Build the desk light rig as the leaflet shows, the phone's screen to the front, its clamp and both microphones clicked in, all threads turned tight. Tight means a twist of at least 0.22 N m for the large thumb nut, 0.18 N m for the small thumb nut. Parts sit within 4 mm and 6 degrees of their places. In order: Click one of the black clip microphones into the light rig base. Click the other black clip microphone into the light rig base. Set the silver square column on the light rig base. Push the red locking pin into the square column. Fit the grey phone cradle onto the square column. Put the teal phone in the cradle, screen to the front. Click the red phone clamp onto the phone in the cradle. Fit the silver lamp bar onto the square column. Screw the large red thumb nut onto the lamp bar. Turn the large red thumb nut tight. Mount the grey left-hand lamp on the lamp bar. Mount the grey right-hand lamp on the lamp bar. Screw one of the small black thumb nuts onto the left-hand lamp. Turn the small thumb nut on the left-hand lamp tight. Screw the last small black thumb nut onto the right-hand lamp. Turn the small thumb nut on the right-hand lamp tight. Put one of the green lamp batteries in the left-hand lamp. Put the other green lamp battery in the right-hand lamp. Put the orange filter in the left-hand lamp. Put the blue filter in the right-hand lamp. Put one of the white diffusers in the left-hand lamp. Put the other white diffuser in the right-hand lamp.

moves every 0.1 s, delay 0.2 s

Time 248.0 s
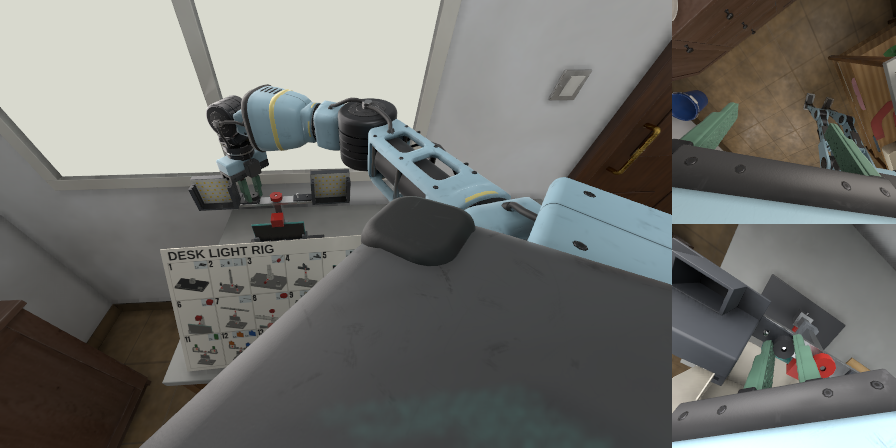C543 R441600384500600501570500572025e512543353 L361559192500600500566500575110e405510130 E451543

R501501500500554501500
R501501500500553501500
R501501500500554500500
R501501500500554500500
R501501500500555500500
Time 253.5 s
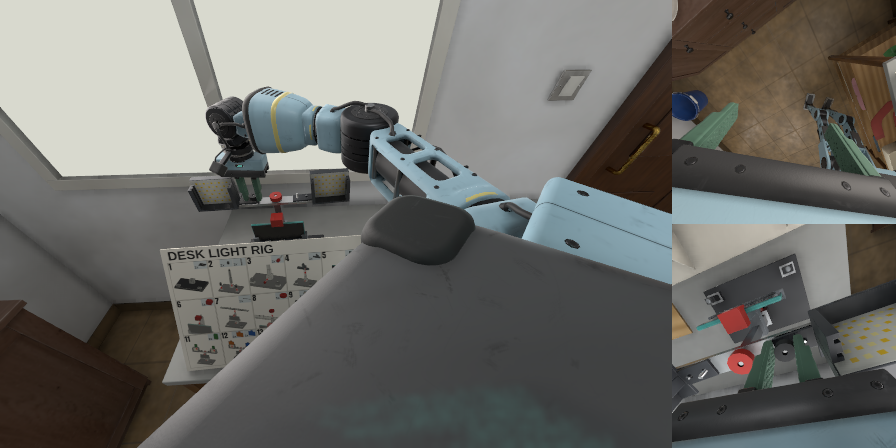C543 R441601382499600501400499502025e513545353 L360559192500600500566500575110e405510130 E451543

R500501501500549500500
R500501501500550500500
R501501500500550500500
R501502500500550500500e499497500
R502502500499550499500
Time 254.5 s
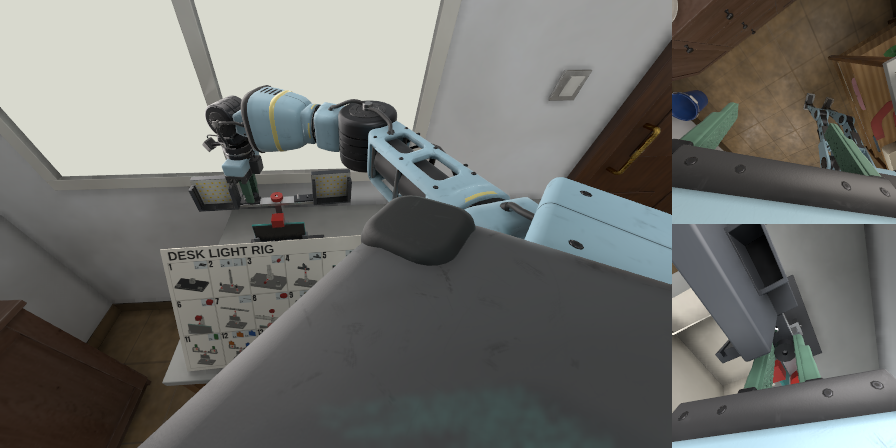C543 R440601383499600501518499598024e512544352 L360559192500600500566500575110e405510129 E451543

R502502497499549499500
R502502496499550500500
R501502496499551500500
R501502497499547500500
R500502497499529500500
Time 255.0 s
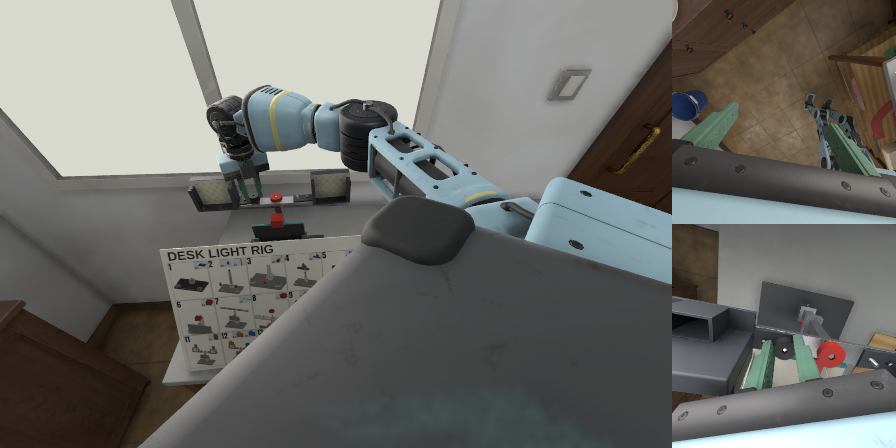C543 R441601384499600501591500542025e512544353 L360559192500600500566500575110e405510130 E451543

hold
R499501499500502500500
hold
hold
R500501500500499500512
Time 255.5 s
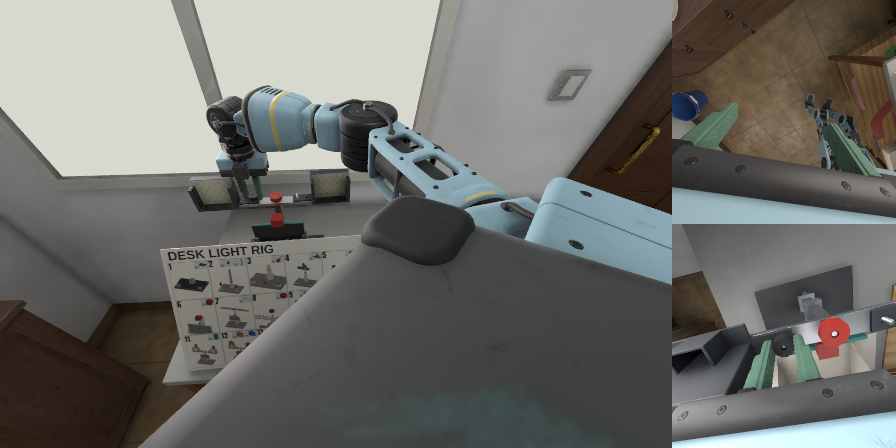C543 R441601383500600501600500508025e512544353 L360559192500600500566500575110e405510130 E451543

hold
hold
hold
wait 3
R500482500e499488499
R500463500
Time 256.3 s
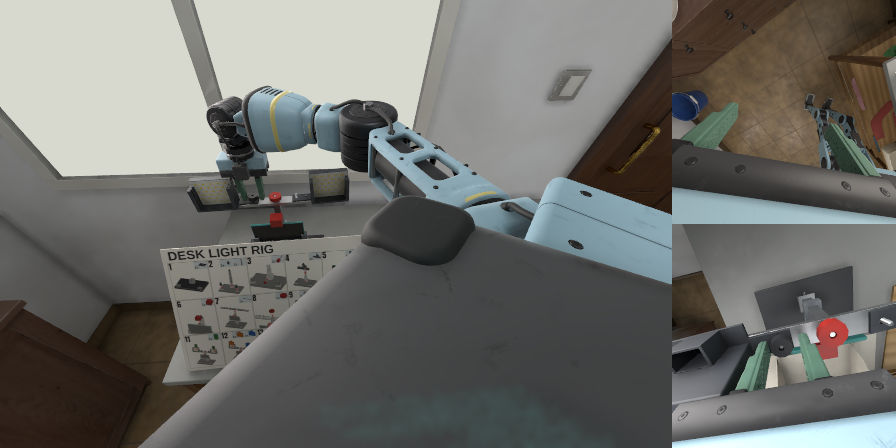C543 R441601383500600501600500509037e512544353 L360559192500600500566500575110e405510130 E451543

R504453499
R511458498499498499500
R527470498499495499500
R542486497500491500500
R551496497500490500500
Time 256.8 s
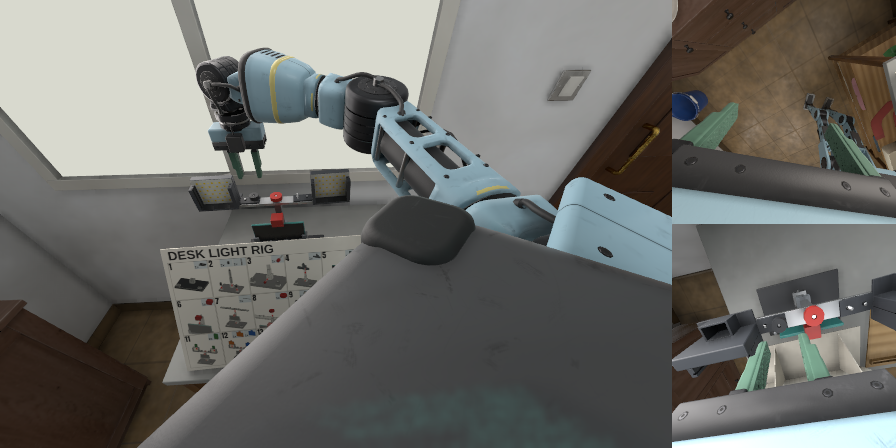C543 R444581383500600500599500511037e514535353 L360559192500600500566500575110e405510130 E451543

R553498496499490500505
R552500495499489500500
R552500495499489500500
R552500496499489499500
R552500496500489499500
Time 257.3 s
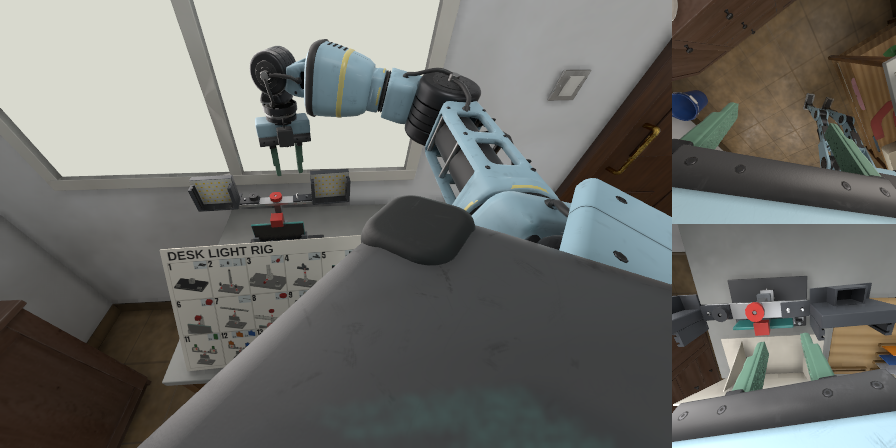C543 R472579381499600501595500530042e543534358 L360559192500600500566500575110e405510130 E451543

R552500496500490500500
R551502496499490500500
R550510496499490499500
R547518496499490499500
R546523496499490500500
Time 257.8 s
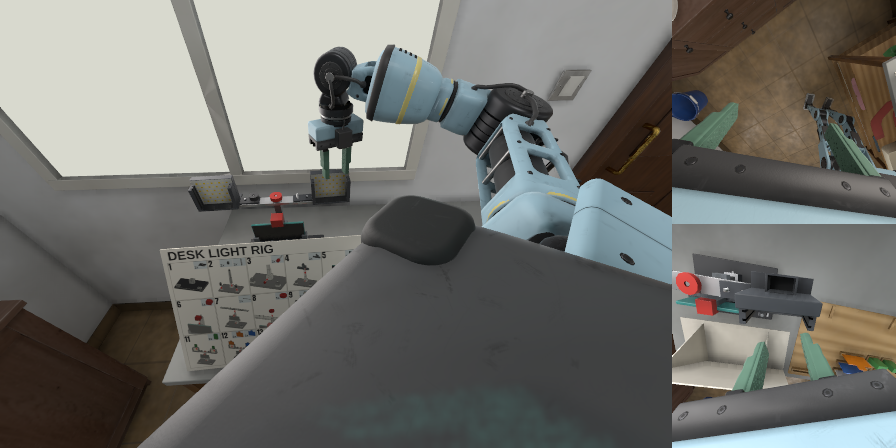C543 R501579379499600501587500549042e570539354 L360559192500600500566500575110e405510130 E451543

R545524497500491500500
R545524497500491500500
R545525496500491500500
R545525496500491499500e533513474
R545525496500491499500e529513472
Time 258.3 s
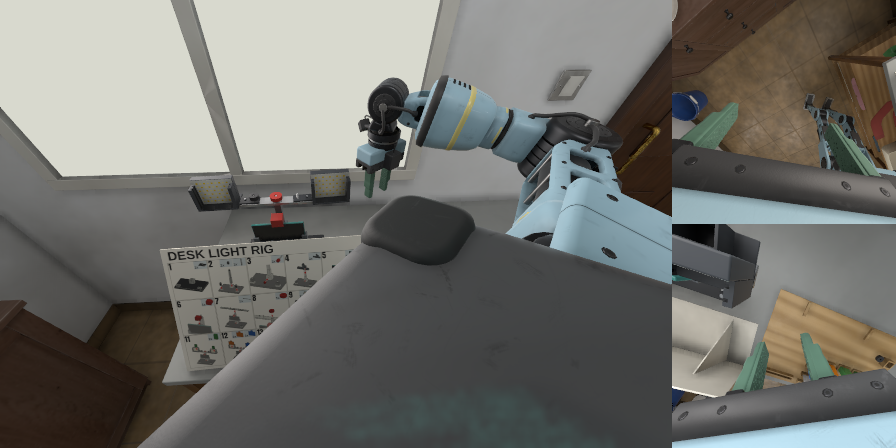C543 R526592378499600500577500564042e592546342 L360559192500600500566500575110e405510130 E451543

R545524496499491500500e528511470
R545524497500491500500e525508470
R545525497500491500500e522508470
R545525496500491500500e519506471
R546524496500491500500e517505471
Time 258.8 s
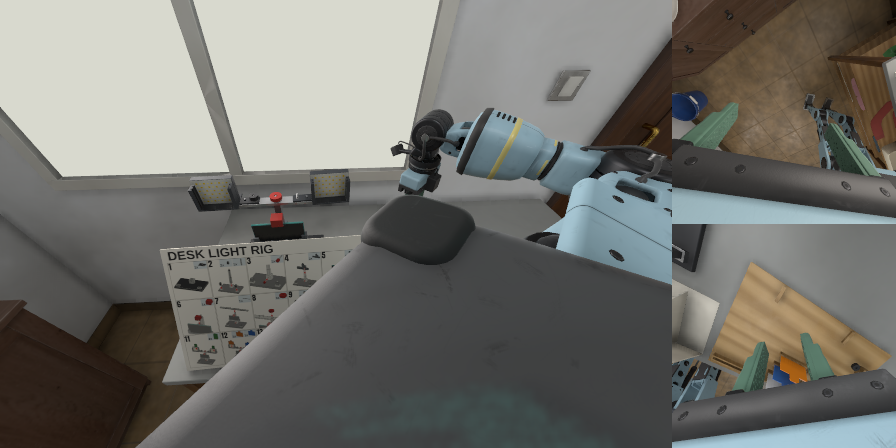C543 R551606376500600500564500576042e609552327 L360559192500600500566500575110e405510130 E451543

R546524497500491500500e514504474
R545525497500491499500e512504475
R545524497500490499500e511503476
R545524496500490500500e509503479
R545524496500491500500e507503481
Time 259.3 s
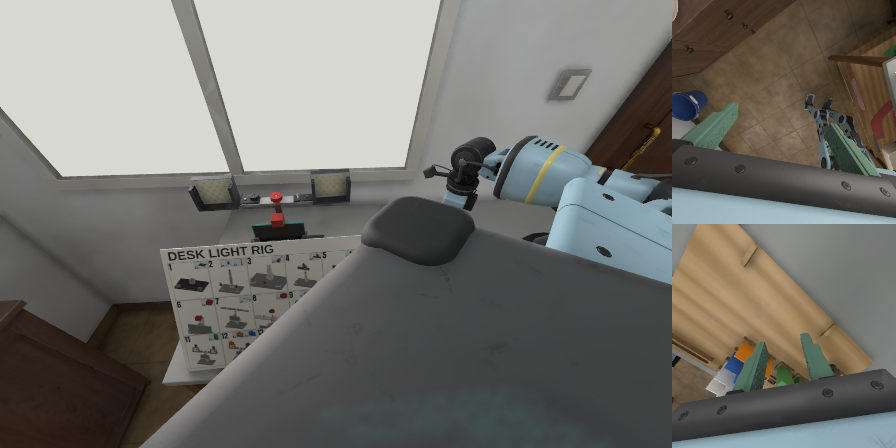C543 R577619374500600500550500587042e618555311 L361558192500600500566500575110e405510129 E451543

R546525496500491499500e505503484
R545525496500491500500e504504487
R544523497501491500500e503506490
R545524497500491500500e502506492
R544524496500491500500e500507496
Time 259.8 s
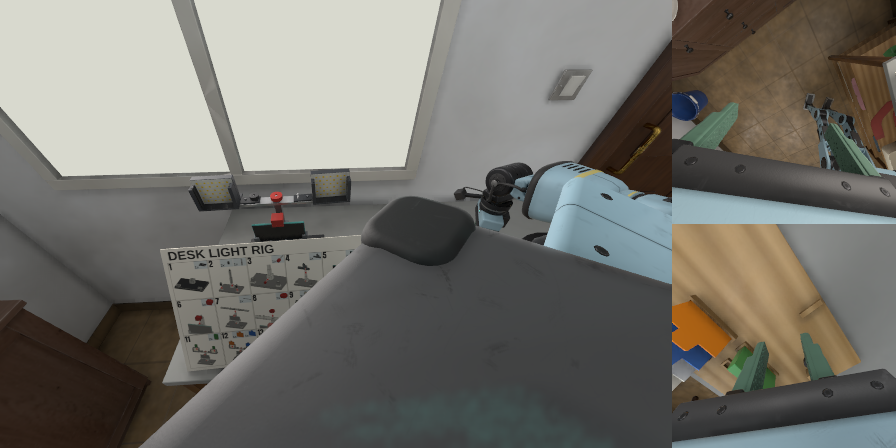C543 R602633372500600500534500594042e622557301 L361558192500600500566500575110e405510130 E451543

R541522497500491500500e499508498
R533518497500493499500
R523512499501495499500
R516508499501497499500
R510505499500498500500
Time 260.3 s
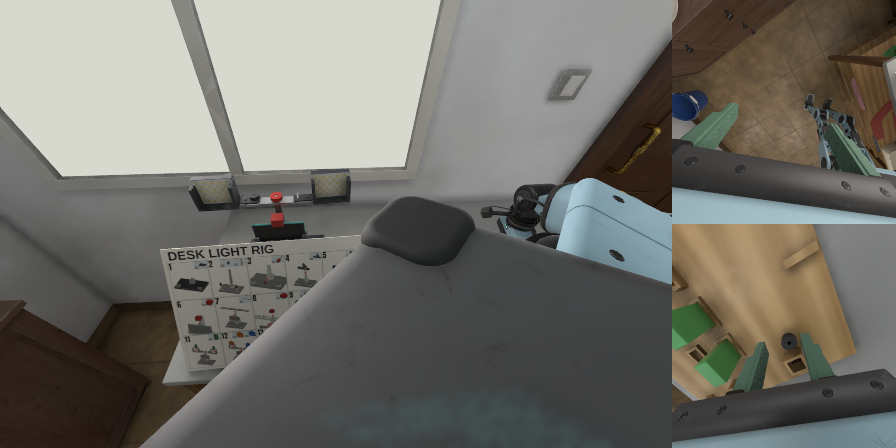C543 R624645371500600500519500598042e622561299 L361558192500600500566500575110e405510129 E451543

hold
hold
hold
R500500500
R500501500500499500500
R500504501500494500500
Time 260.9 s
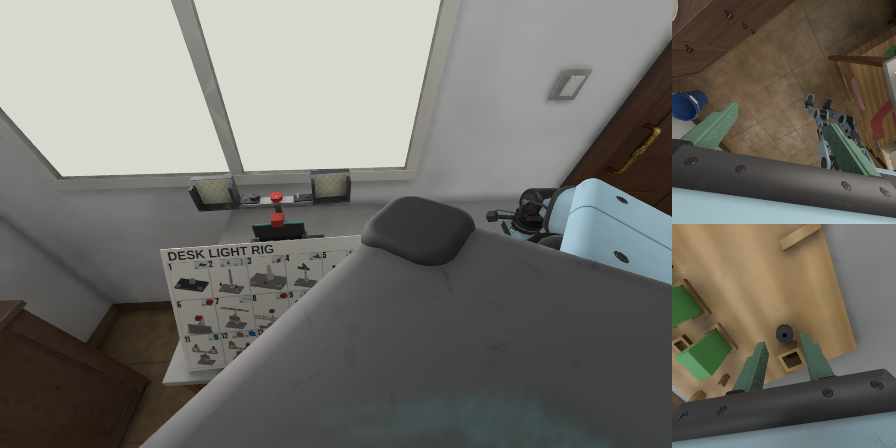C543 R627647371500600500517500599042e622562299 L361559192500600500566500575110e405510129 E451543

R500508501500488500500
R500511500501486501500
R501512500501487501500e498509500
R501512500500492500500
R500513499500497500500
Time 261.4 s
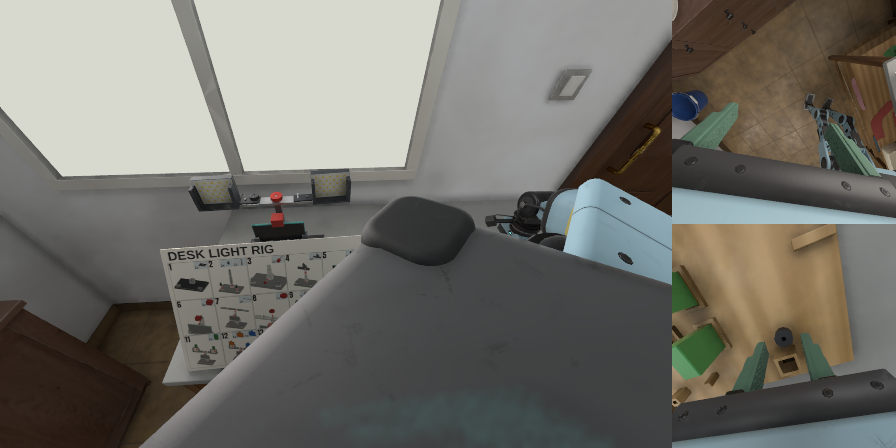C543 R627650371499600501502499600042e621563300 L361559192500600500566500575110e405510129 E451543

R500511500
R500507500500500500500
R500503500
R500501500
hold
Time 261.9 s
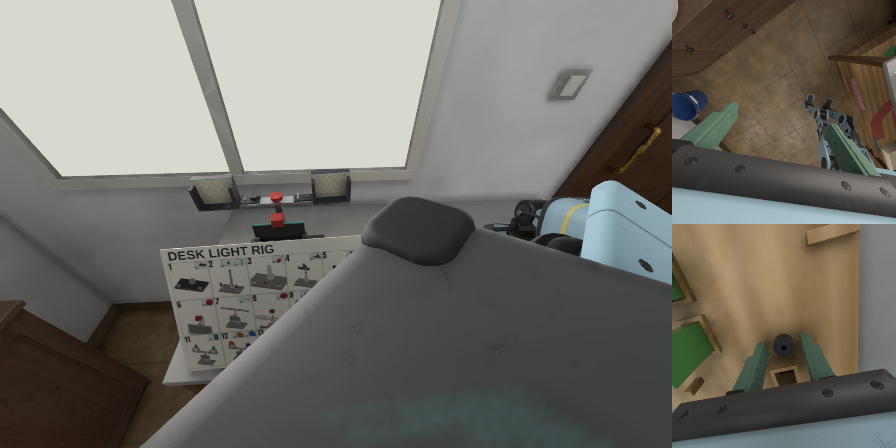C543 R628656371499600501494499600042e620566301 L361558192500600500566500575110e406510129 E451543

R500500500500500500460
R500500500500500500460
R500500500500500500460
R500500500500500500472
hold
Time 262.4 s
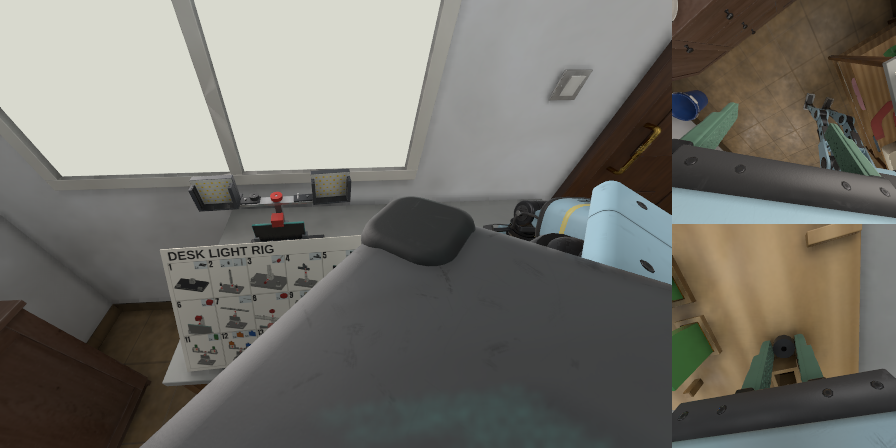C543 R628656371499600501494499600025e620566302 L361558192500600500566500575110e406510129 E451543

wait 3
R500485500
R500469500e506486491
R500464499e507485490
R501466500e505486492
R500473501e503489495
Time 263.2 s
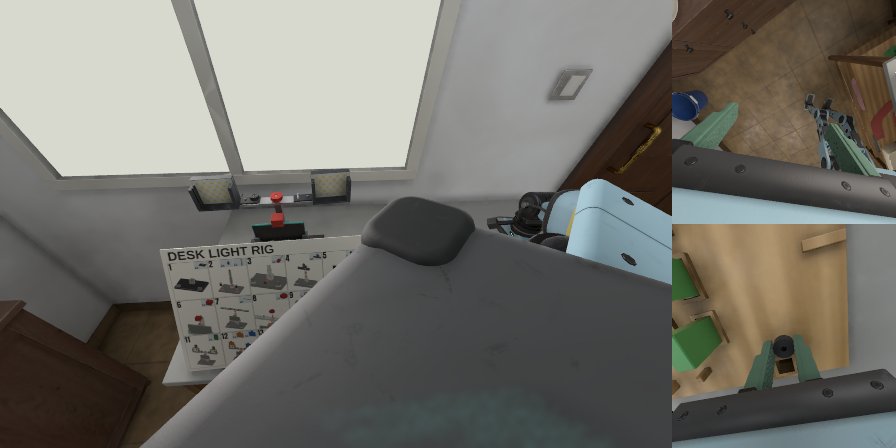C543 R628647371499600501494499600024e621563300 L361559192500600500566500575110e405510129 E451543

R500481500
R500487500
R500492500
R500496500
hold
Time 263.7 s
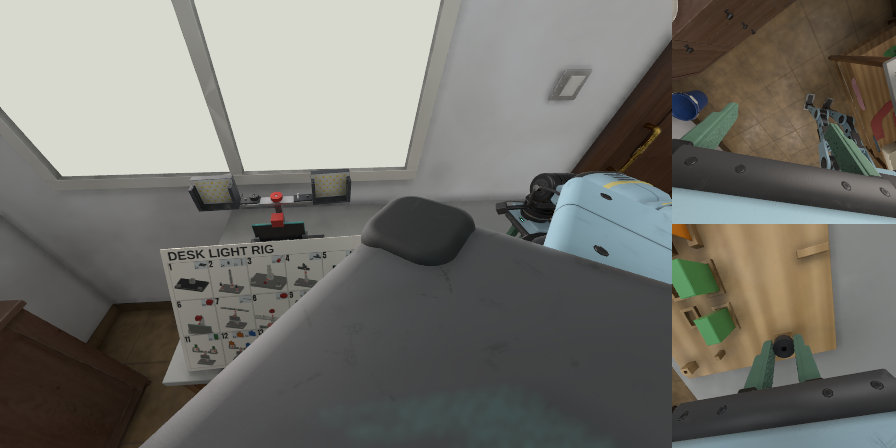C543 R628636371499600501494499600024e623558297 L361558192500600500566500575110e405510129 E451543

R500500500
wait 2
B503503497
B507509493
B512516488
B517521484
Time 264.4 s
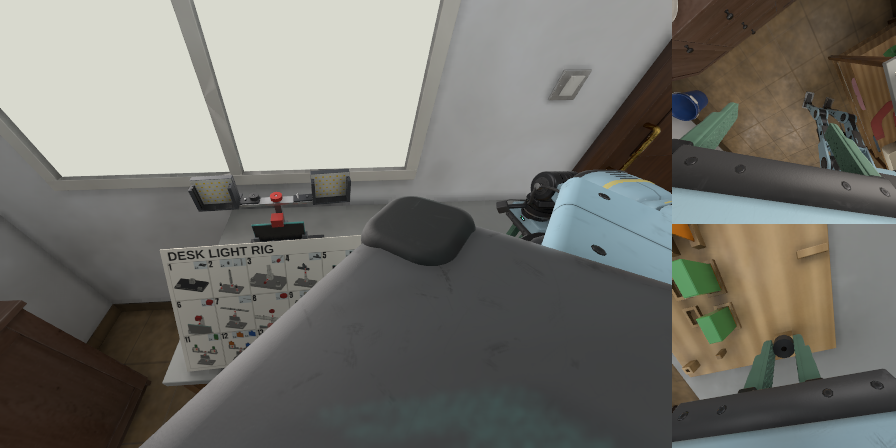C543 R627635371499600501494499600024e623557297 L361558192500600500566500575110e405510129 E451543

B521526480
B524529477
B526531475
B527533474
B527534473
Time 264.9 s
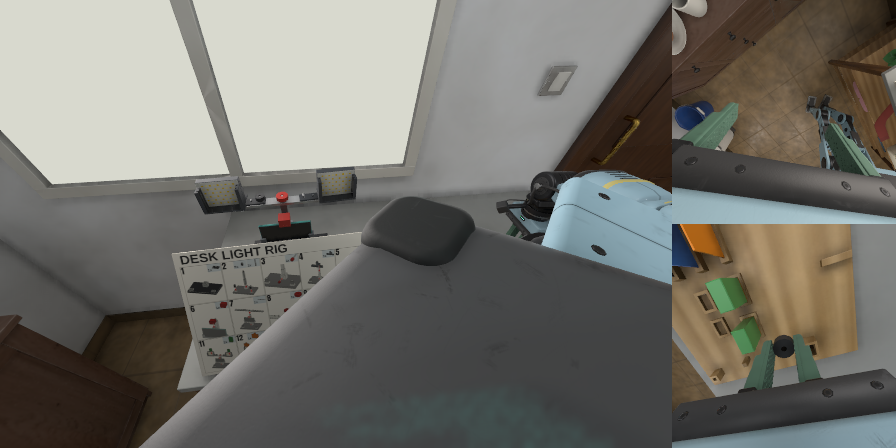C543 R627635371499600501494499600024e623557297 L361558192500600500566500575110e405510130 E451543

B526532474
B525530476
B522526479
B518522483
B513517487
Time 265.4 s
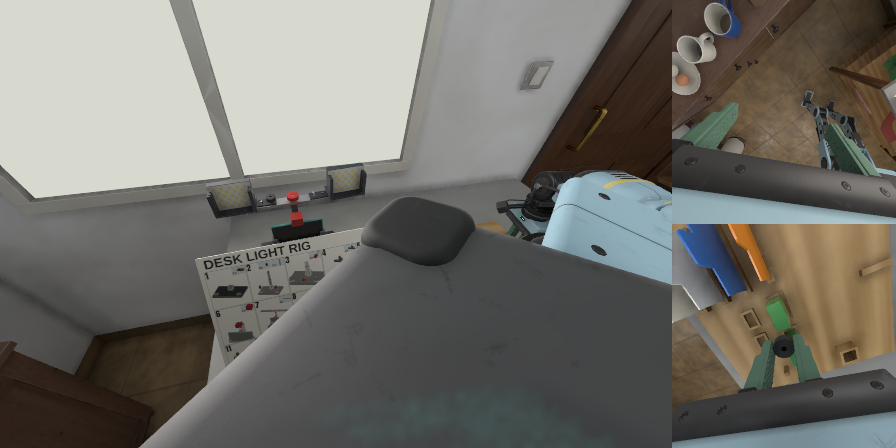C543 R628635371499600501494499600024e624557297 L361559192500600500566500575110e406510130 E451543

B509511491
hold
hold
hold
hold
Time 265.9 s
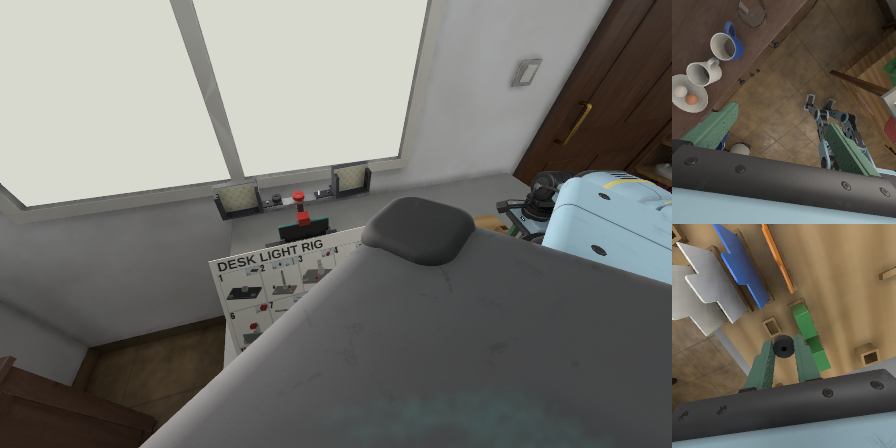C543 R628634371499600501494499600024e624557297 L361559192500600500566500575110e406510130 E451543

hold
hold
hold
hold
R484492503500495500500
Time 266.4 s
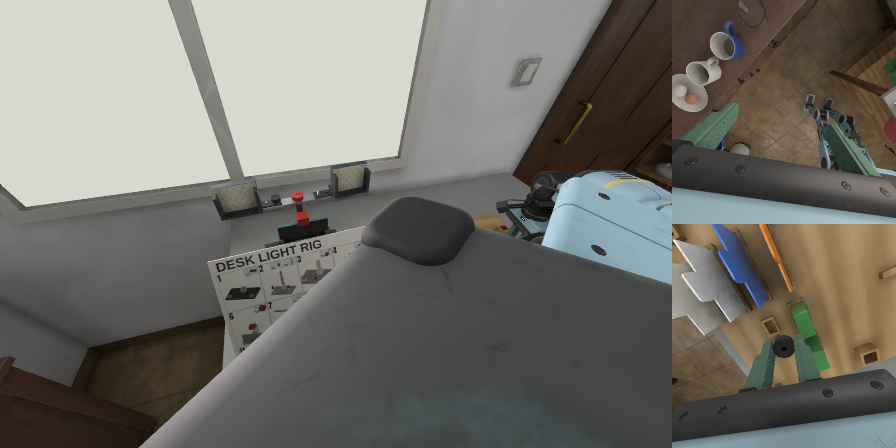C543 R628635371499600501494499600024e623557297 L361559192500600500566500575110e406510130 E451543

R467483505500490500500
R458479506500487500500e500492504
R455478506500486500500e499494507
R455477507499486500500e497494510
R455477507499486500500e496494514
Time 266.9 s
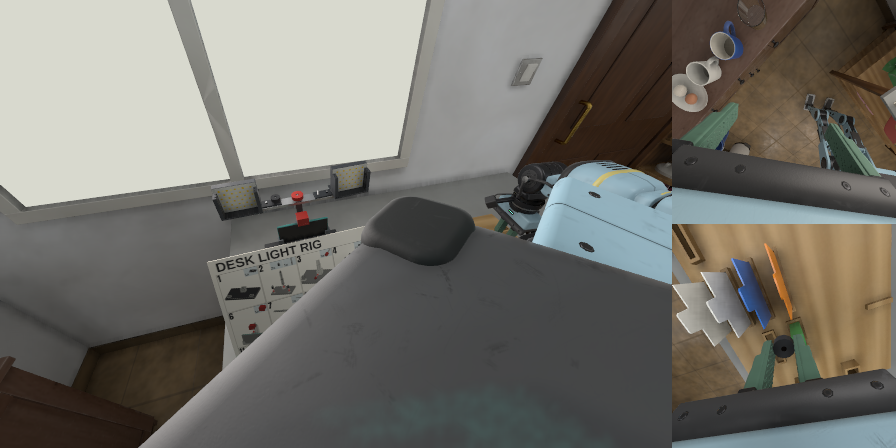C543 R616629373499600501481499598024e623554298 L361559192500600500566500575110e405510130 E451543

R455478507500486501500e495495516
R454477507500486501500e494496518
R455478507499486500500e492497521
R454477507500486500500e491497522
R454477507500486500500e489497524
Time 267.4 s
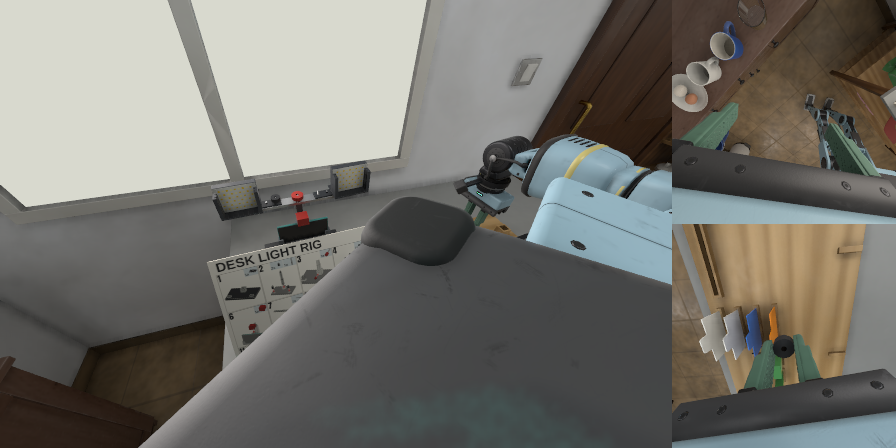C543 R590616376499600500455499589024e621551305 L361559192500600500566500575110e405510130 E451543

R455478507500486500500e487497526
R455477507500486500500e484497529
R455477507500486500500e482497529
R455478507500486500500e479497530
R455478507500486500500e476497531
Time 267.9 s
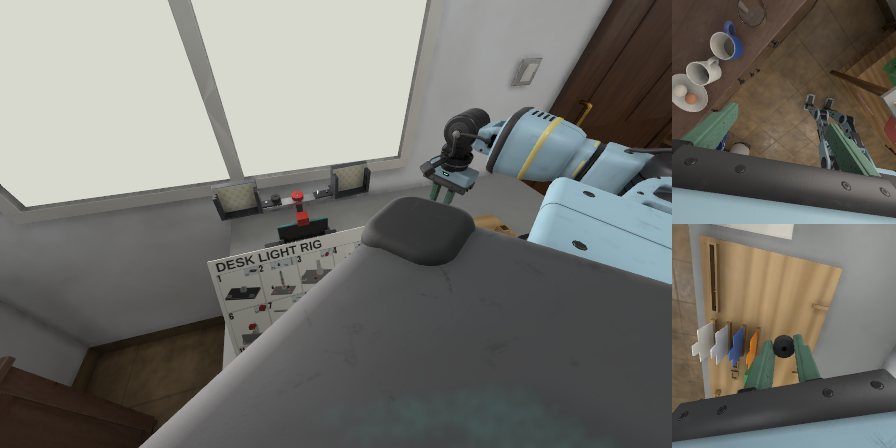C543 R565603379500600500433499574024e614549319 L361559192500600500566500575110e405510130 E451543

R454476507500486501500
R454477507500486500500
R455478508500486500500
R454478507500486500500
R454478507500486500500
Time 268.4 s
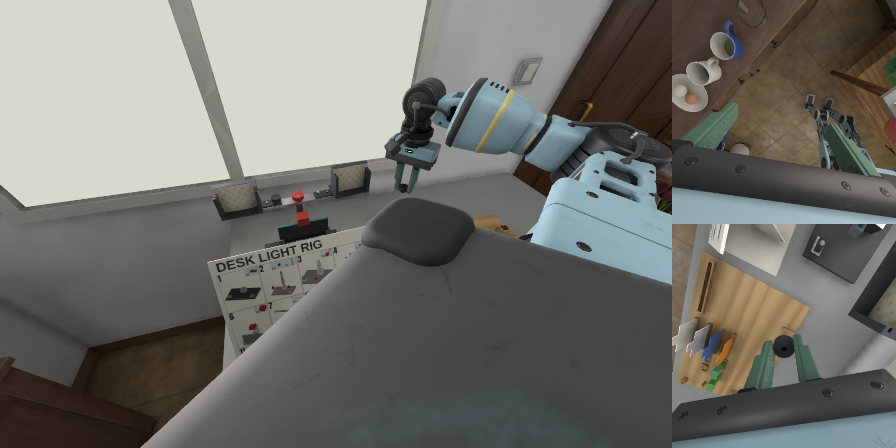C543 R540590383500600500415500553024e601547336 L361558192500600500566500575110e406510129 E451543

R454479507500486500500
R453482507500486500500e460490522
R452483508501486500500e459488519
R452484508501485500500
R453489507500485500500
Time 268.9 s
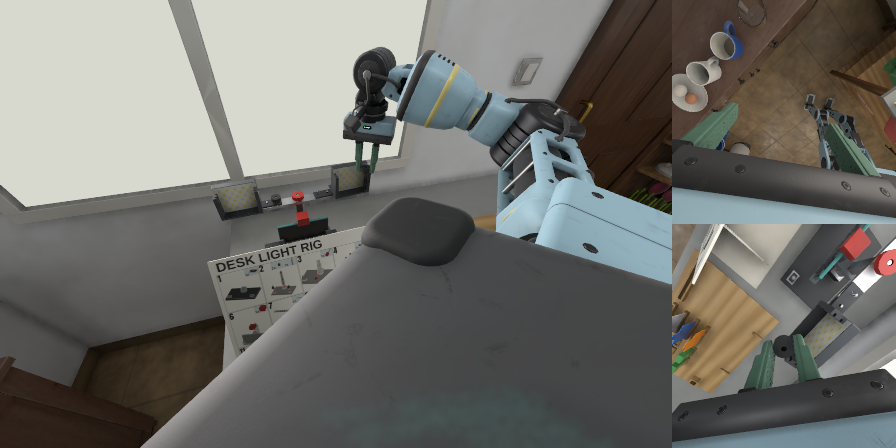C543 R514579386500600499404500528024e580543350 L361559192500600500566500575110e405510129 E451543

R453497507500485500500
R456510507501486500500
R469528505501491500500
R483538502501495500500
R493536501500497501500
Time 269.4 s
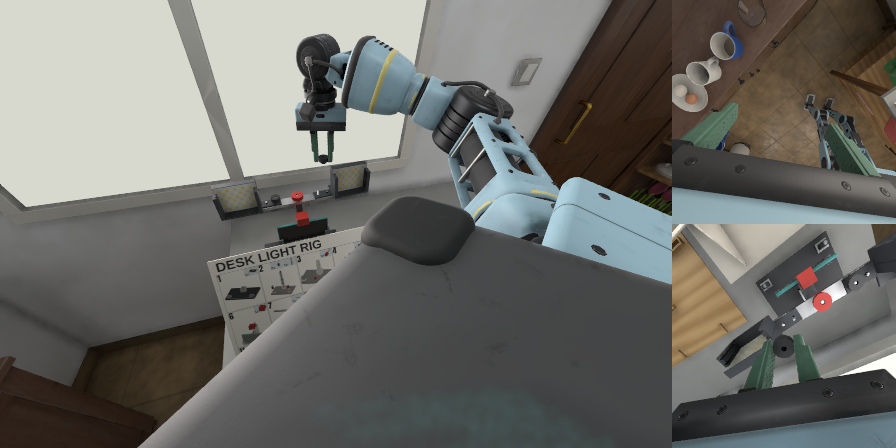C543 R488576390500600500400500500024e555540357 L360559192500600500566500575110e405510130 E451543

R498527501
R500518500
R500511499
R500505500
hold
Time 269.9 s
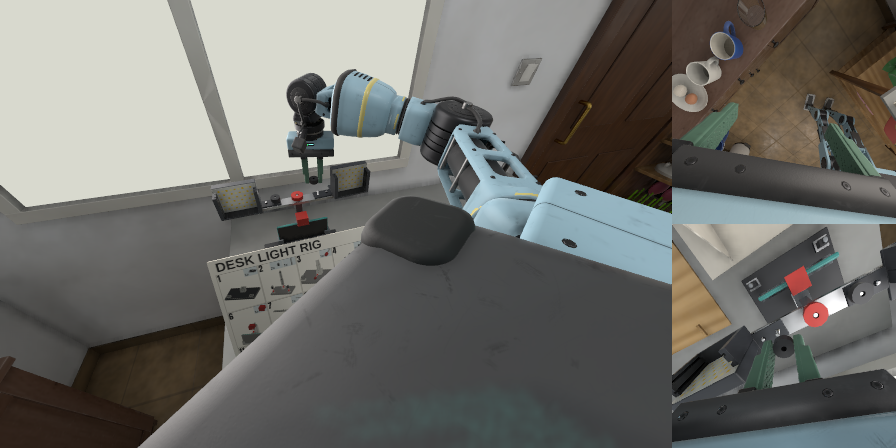C543 R483592391500600500400500495024e552545358 L360559192500600500566500575110e405510130 E451543

hold
hold
R500500500500485500500
R500500500500471499500e500496500
R500500500500466499500
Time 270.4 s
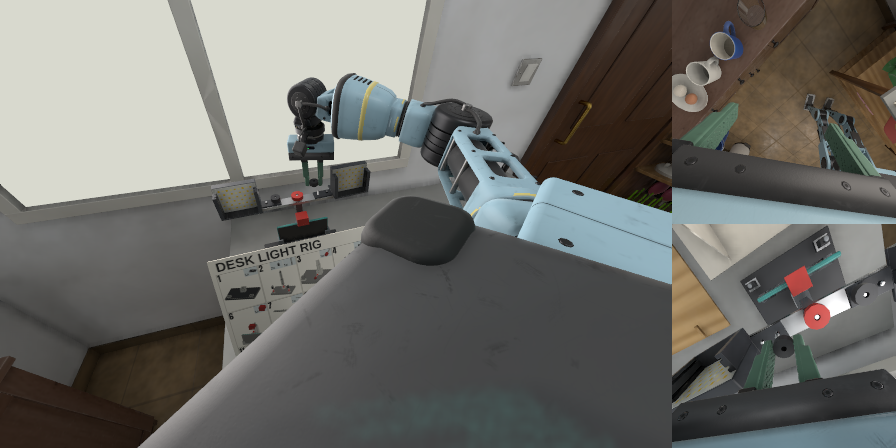C543 R483594391500600500400499492024e553546358 L360559192500600500566500575110e405510130 E451543

R499499500500468500500
R500499500500481500500
R501500500500494500500
hold
hold
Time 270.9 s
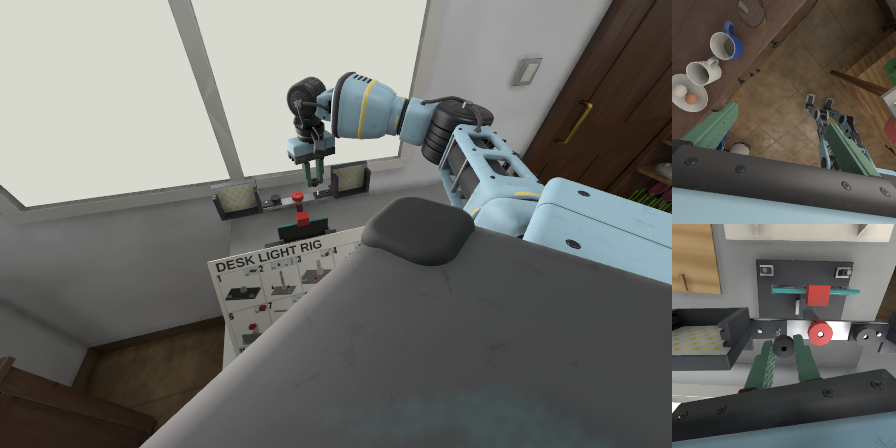C543 R483593391500600500416500446024e553545358 L361558192500600500566500575110e405510129 E451543

R504504499500500501500
R508508499
R506509500
R502509500
R500507500
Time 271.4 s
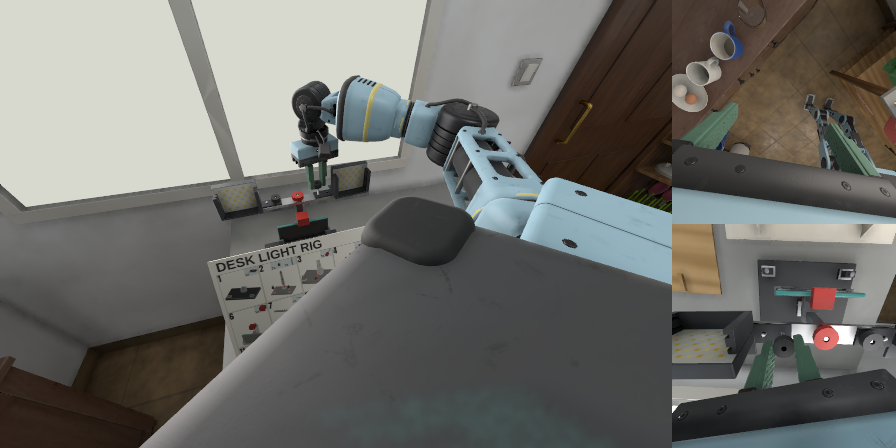C543 R485595391499600500416499445024e555546358 L361559192500600500566500575110e405510129 E451543

R500505500
R500503500
hold
hold
hold
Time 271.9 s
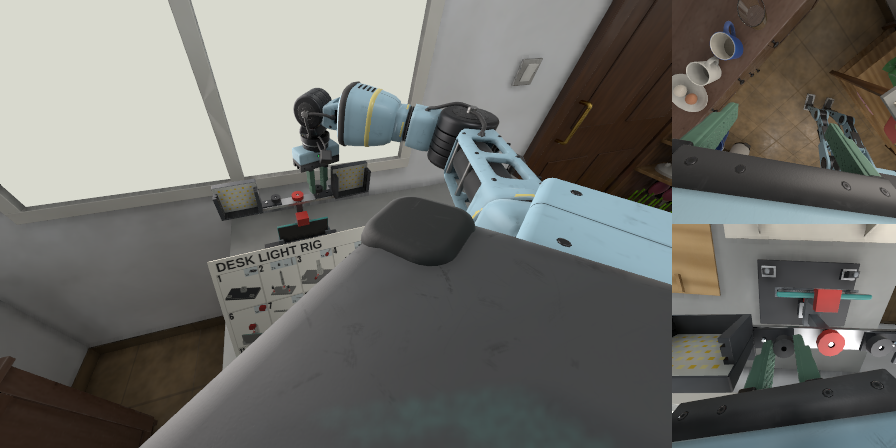C543 R485598391499600500416499445024e556547358 L361558192500600500566500575110e405510129 E451543

R500503500
R500505500500504500500
R500504500500523500500
R499502499500543501500
R499502500499552501500
R499502500499554500500
